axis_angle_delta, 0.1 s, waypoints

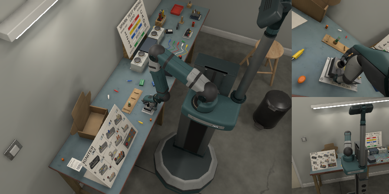R 3 -367 41, 5 -2 -100, -26 -97 1, 15, tips 15 25 107, 18 66 108, 6 44 63. Base. Camera 933 36 1614, -52 -24 -82, -41 91 0

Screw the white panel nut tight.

position: 0.2 -0.1 -0.2; rotation: -0.19 -0.55 -0.81 13.3; gripper: 0.1; thumb: 0.4 1.1 -0.5; index: 0.3 -1.6 -0.7; middle: 0.0 0.0 0.0
base: 0.0 0.0 0.0
